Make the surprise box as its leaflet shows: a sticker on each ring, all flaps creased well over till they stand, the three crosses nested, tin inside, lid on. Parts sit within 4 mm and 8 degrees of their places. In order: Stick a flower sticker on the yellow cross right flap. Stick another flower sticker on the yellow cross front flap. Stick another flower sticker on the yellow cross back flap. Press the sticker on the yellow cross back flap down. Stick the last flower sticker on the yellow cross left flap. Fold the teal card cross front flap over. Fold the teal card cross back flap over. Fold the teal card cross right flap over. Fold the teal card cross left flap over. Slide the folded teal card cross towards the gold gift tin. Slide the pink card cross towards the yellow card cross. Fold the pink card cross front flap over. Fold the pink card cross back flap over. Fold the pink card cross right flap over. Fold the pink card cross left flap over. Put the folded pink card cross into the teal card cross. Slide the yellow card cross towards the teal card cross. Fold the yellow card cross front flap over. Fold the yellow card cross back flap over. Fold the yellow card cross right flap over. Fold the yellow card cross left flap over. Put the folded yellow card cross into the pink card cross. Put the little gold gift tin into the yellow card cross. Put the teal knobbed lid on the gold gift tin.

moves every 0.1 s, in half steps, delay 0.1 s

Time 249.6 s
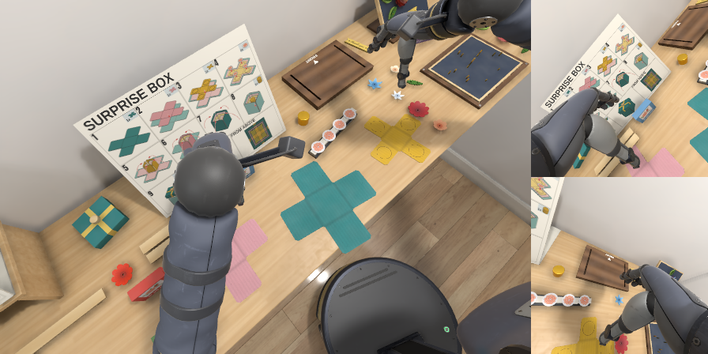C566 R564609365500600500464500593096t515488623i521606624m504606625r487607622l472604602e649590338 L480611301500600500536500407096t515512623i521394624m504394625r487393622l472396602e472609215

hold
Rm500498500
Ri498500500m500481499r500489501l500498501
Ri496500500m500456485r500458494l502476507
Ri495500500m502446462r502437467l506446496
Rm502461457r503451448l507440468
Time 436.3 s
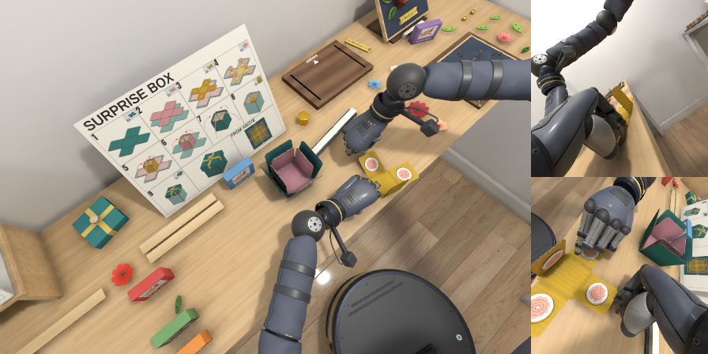C566 R560658337523597511416525453000t521544580i518547624m506544574r490540566l478538560e643592328 L563662306552578534434562458000t521456581i517449625m506457575r490460566l477461560e499635207

R518474479475502520500
R524480472474504526500
R526484470476504526500
R520490474477502520500i499503501
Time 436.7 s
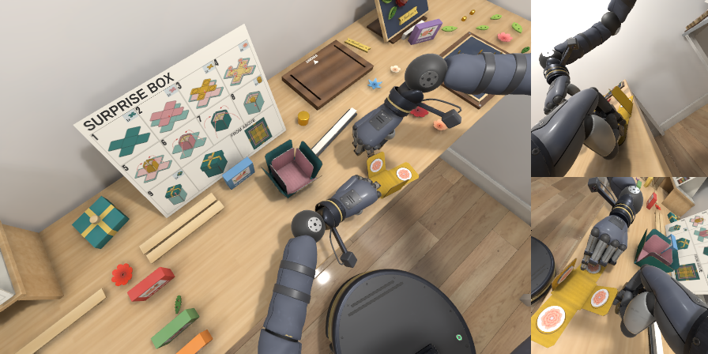C566 R563652332510599495413506452000t521544580i518546624m506544574r490540566l478538560e653593330 L563662306552578534434562458000t521456581i517449625m506457575r490460566l477461560e499635207

R515496481477502514500 Li500501499
R513500483477504510500 Li500501499
R513502483479504510500i499502501
R511504485481504509500
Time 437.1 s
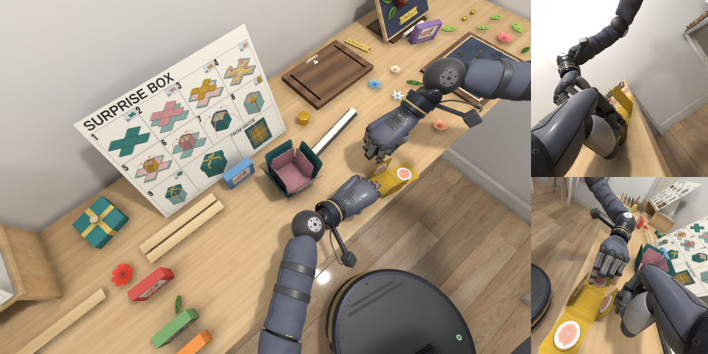C566 R567650326497598478412487455000t521544580i517548624m506544574r490540566l478538560e663599329 L563662306552578534434562458000t521456581i517449625m506457575r490460566l477461560e499635207

R509506487481504509500
R509506489479504510500
R509506489478504508500
R513514485476504506500i500499500 Li500502499
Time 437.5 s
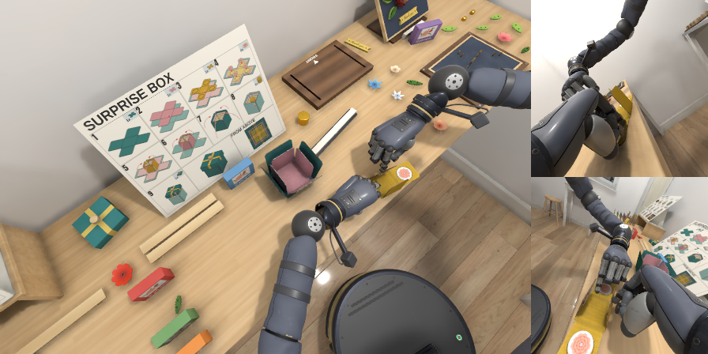C566 R569651322489593464412474460000t521544580i517549625m506544574r490540566l478538560e668605327 L563662306552578534434562458000t521456581i517449625m506457575r490460566l477461560e499635207

R515522481472506502500
R514526479480504499500e513520489
R511526479490502499500e512510493
R507526483
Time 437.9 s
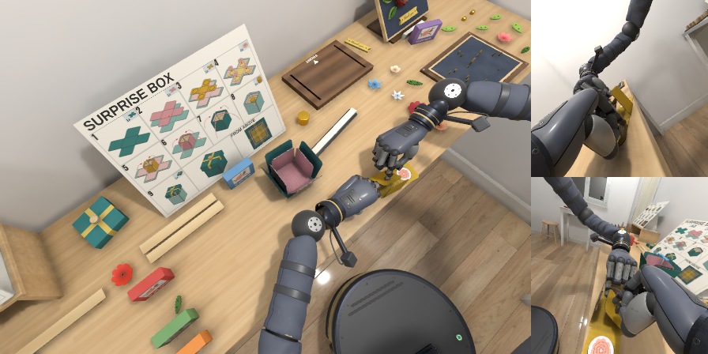C566 R572654317486585449411466469000t521544580i517548625m506544574r490540566l478538560e671611324 L563662307552578534434562458000t521456581i517449625m506457575r490460566l477461560e499635207

R507524487
R504514496
hold
hold
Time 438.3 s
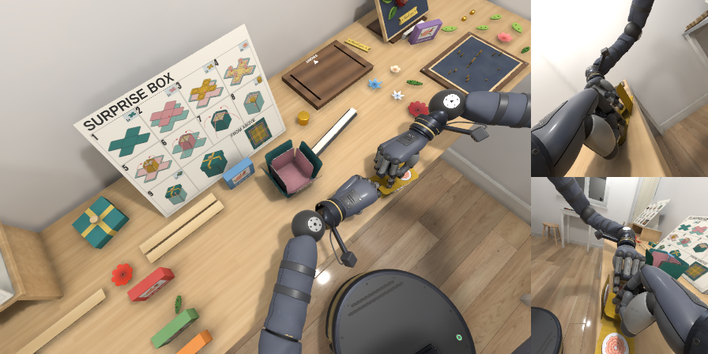C566 R573658314486584448411466470000t521544580i517547624m506544574r490540566l478538560e673613323 L563662307552578534434562458000t521456581i517449625m506457575r490460566l477461560e499635207

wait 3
Ri500501500
hold
Ri499502501 Li500502499
Ri499503501
